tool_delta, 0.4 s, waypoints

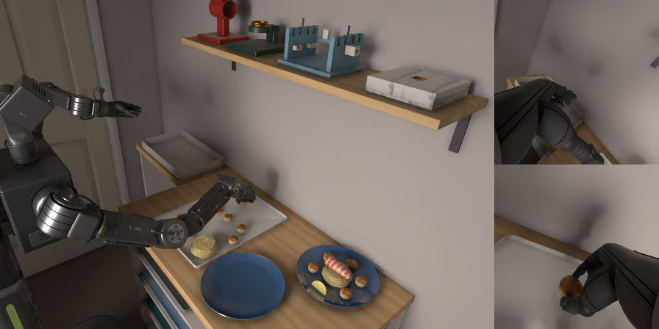R 8 851 1207, -12 93 36, 85 -9 51, 19, tips 13 17 104, 13 59 105, 5 37 56, -8 35 50, -18 34 45. L -411 508 1288, 93 36 8, 13 -11 -99, 81, tips 13 10 103, 18 -89 104, 3 -89 105, -11 -90 102, -24 -88 86. Base. Camera 903, 1 49 87, 100 -3 0

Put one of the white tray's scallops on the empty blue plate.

R406394398503501493485t500505499i500495499m500500501r500500500l500500500 L500501500500500500500
